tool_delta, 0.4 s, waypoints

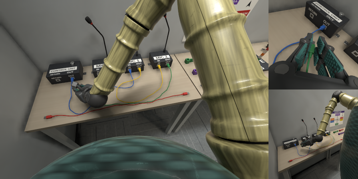R -310 547 420, -67 49 56, 64 0 77, 14. Base. Camera 635, 0 79 61, 100 0 0

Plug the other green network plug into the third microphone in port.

R487581494453500527486 B500500500
